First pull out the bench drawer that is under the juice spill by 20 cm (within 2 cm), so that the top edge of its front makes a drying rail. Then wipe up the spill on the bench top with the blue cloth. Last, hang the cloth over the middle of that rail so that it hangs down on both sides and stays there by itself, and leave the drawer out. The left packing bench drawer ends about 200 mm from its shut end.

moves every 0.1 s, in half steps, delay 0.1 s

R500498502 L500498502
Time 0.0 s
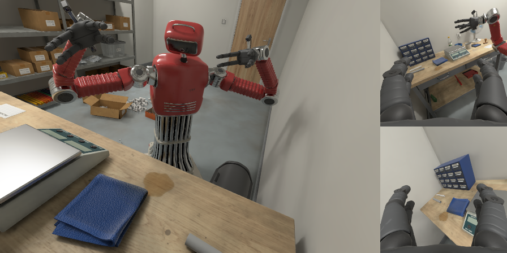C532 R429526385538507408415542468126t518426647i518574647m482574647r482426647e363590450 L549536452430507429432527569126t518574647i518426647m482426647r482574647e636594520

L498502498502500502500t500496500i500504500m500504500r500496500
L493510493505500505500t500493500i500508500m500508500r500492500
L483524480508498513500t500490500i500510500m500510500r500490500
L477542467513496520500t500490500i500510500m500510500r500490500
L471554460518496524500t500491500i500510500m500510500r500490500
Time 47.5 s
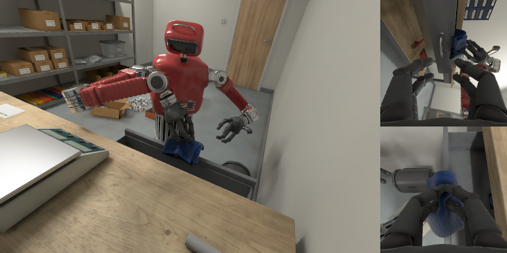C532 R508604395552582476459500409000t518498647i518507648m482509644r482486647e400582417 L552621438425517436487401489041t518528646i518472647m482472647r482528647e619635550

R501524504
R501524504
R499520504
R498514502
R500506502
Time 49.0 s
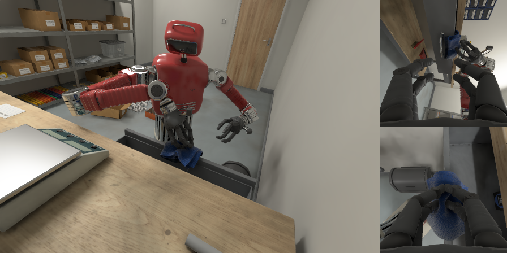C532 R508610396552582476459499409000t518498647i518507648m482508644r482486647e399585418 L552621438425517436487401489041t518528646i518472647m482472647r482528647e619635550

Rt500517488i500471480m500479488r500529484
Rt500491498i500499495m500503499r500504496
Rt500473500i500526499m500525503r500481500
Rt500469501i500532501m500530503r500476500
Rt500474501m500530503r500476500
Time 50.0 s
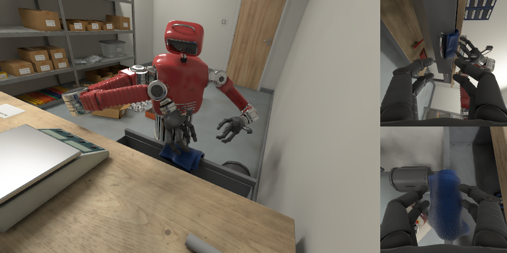C532 R508609396552582476459500409060t518462647i518538647m482542647r482461647e399585418 L552621438425517436487401489041t518528646i518472647m482472647r482528647e619635550

R493462505
R489452508
R483444509
R478438512
R468438517
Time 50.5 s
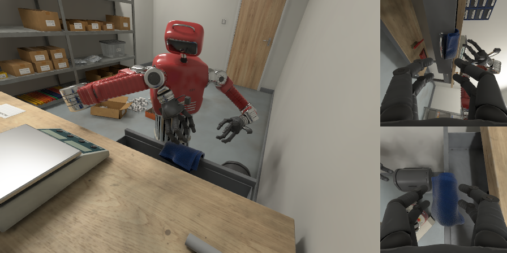C532 R504597398553582476459499409060t518462647i518538647m482539646r482462647e398580418 L552621438425517436487401489041t518528646i518472647m482472647r482528647e619635550

R455436521
R447436524
R444438529
R442438529
R443440527
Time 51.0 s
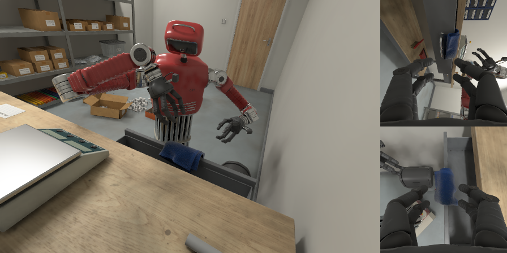C532 R490580404553581476459499409060t518462647i518538647m482539646r482462647e389573424 L552621438425517436487401489041t518528646i518472647m482472647r482528647e619635550

R459454521e473480520
R472468514
R485482508
hold
hold
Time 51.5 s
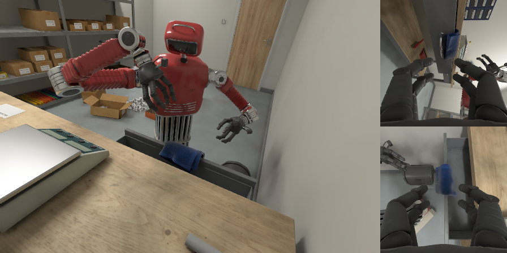C532 R483573407553582476459499409060t518462647i518538647m482539646r482462647e384570427 L552621438425517436487401489041t518528646i518472647m482472647r482528647e620635550

hold
R500498500
hold
hold
hold
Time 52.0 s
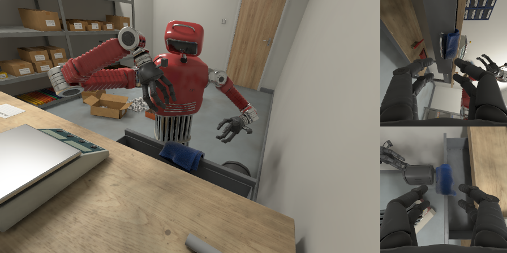C532 R483573407552582476459499409060t518462647i518538647m482539646r482462647e385570427 L552621438425517436487401489041t518528646i518472647m482472647r482528647e620635550

hold
hold
hold
hold
hold
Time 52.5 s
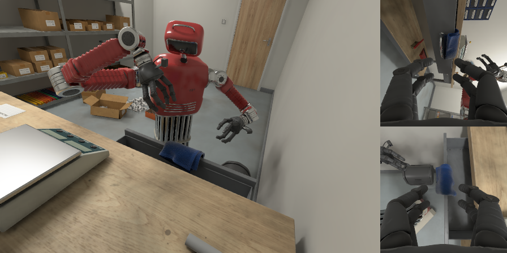C532 R483573407552582476459499409060t518462647i518538647m482539646r482462647e385570427 L552621438425517436487401489041t518528646i518472647m482472647r482528647e620635550

hold
hold
hold
hold
hold
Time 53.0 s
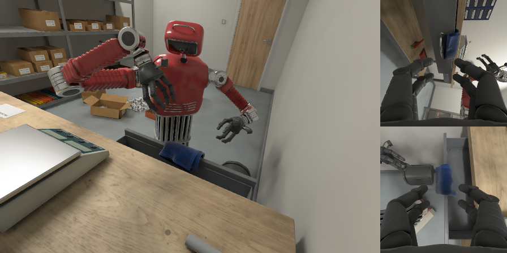C532 R483573407552582476459499409060t518462647i518538647m482539646r482462647e385570427 L552621438425517436487401489041t518528646i518472647m482472647r482528647e620635550

done
